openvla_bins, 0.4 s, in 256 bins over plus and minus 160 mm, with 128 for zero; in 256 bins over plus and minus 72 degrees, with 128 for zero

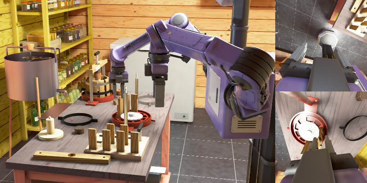R -97 21 1912, -1 96 29, -99 3 -14, 27. L 68 23 1227, 0 96 28, -1 -28 96, 94. Base. Camera 712, 0 -96 -28

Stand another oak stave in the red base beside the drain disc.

122 143 43 129 87 116 80 128 128 128 128 128 128 255 128 128 128
